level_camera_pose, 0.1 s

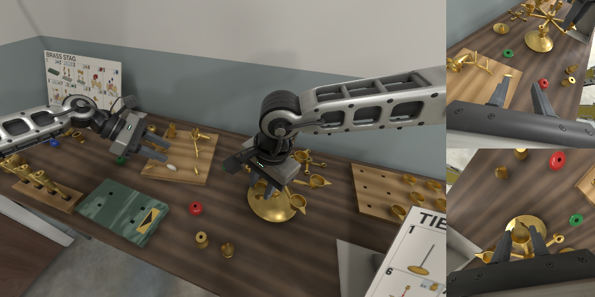R 90 376 241, 0 100 0, -65 0 76, 33. L -167 371 359, 75 66 4, 5 0 -100, 42. Base. Head 8 45. Camera 529, 0 71 71, 100 0 0
R522594310500600500435500576033 L458593340575566504505500400042 B500500500 E500500

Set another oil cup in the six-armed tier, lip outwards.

R522596310500600500435500576024
